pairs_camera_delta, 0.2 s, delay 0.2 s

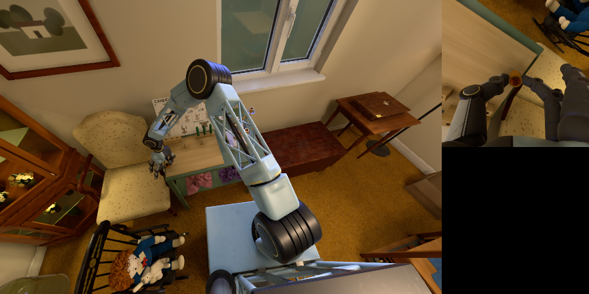R -356 116 1027, -2 60 80, -72 55 -42, 20, tips 0 -23 175, 30 97 175, 0 21 177, -30 97 175. Base. Head -7 54. Camera 1741, 0 -58 -81

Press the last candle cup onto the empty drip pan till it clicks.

position x=+57 y=-75 z=-27 rotation rx=+0.2 ry=-0.1 rz=+0.0 grip=-15 thumb thumb_x=+0 thumb_y=+20 thumb_z=-8 index index_x=+0 index_y=-3 index_z=+1 middle middle_x=+0 middle_y=-30 middle_z=-14 ring ring_x=+0 ring_y=-3 ring_z=+1 | base forward=+0 left=+0 turn_left=+0.0
